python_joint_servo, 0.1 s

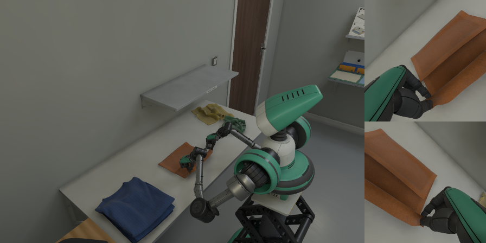R joints 22 15 -19 116 8 -91 20, 501 -143 76, -2 -1 -100, 100 6 -2, 0, tips 12 45 125, 16 59 126, 6 45 64, -10 42 56, -22 42 51. L joints 39 38 -45 117 26 -84 48, 492 118 77, -2 0 -100, -100 7 2, 0, tips 14 -36 125, 17 -52 126, 6 -45 63, -10 -43 56, -22 -41 51. Torso joints 261. Base. Camera -262 1045 1170, 55 -64 -53, -77 -64 -2
right.servo_j([0.376, 0.263, -0.328, 2.018, 0.147, -1.585, 0.347])
right.gripper.move(0.000)
right.move_thumb(0.012, 0.045, 0.125)
right.move_index(0.016, 0.059, 0.126)
right.move_middle(0.006, 0.045, 0.064)
right.move_ring(-0.010, 0.042, 0.056)
right.move_little(-0.022, 0.042, 0.051)
left.servo_j([0.686, 0.671, -0.788, 2.040, 0.447, -1.469, 0.835])
left.gripper.move(0.000)
left.move_thumb(0.014, -0.036, 0.125)
left.move_index(0.017, -0.052, 0.126)
left.move_middle(0.006, -0.045, 0.063)
left.move_ring(-0.010, -0.043, 0.056)
left.move_little(-0.022, -0.041, 0.051)
torso.move(0.261)
base.move(0.000, 0.000, 0.000)

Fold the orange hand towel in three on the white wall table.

right.servo_j([0.452, 0.244, -0.321, 1.968, 0.166, -1.620, 0.332])
right.move_thumb(0.018, 0.070, 0.114)
right.move_index(0.020, 0.036, 0.116)
right.move_middle(0.006, 0.045, 0.063)
right.move_ring(-0.011, 0.042, 0.056)
left.servo_j([0.745, 0.639, -0.775, 1.989, 0.485, -1.499, 0.799])
left.move_thumb(0.018, -0.062, 0.114)
left.move_index(0.021, -0.026, 0.114)
left.move_ring(-0.010, -0.042, 0.056)
left.move_little(-0.021, -0.042, 0.051)
